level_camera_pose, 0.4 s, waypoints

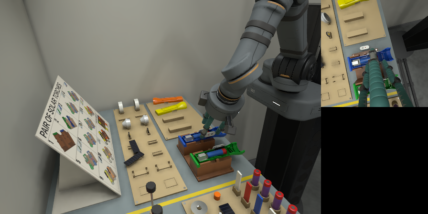R 147 437 621, -13 88 46, 70 -25 67, 54. Base. Camera 1324, -3 48 88, 100 6 0
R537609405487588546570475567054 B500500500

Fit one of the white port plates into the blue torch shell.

R537610405487588546570475567049
